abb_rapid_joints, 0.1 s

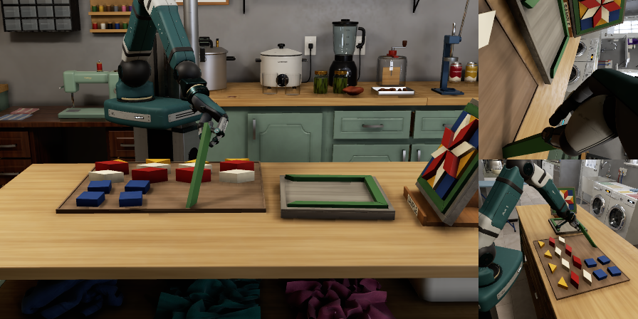R joints -64 31 106 -10 -56, 364 567 148, 64 17 -75, -26 97 0, 0, tips 16 37 123, 16 57 124, 7 45 65. Torso joints 653. Base. Camera 1498 1450 506, -79 -55 -27, -57 82 -1
MoveAbsJ [-63.5,30.9,106.1,-10.1,-55.8], vmax, fine, tool0;
g_MoveTo 0.0;
Set_thumb [16.1,37.2,123.0];
Set_index [16.1,57.4,124.0];
Set_middle [6.6,44.5,65.0];
Set_torso [652.6];
Set_base [0.0,0.0,0.0];

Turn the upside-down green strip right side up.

MoveAbsJ [-64.6,33.0,106.4,-10.4,-52.7], vmax, fine, tool0;
Set_thumb [16.0,36.5,123.2];
Set_index [15.3,58.1,124.2];
Set_middle [6.6,44.1,66.8];
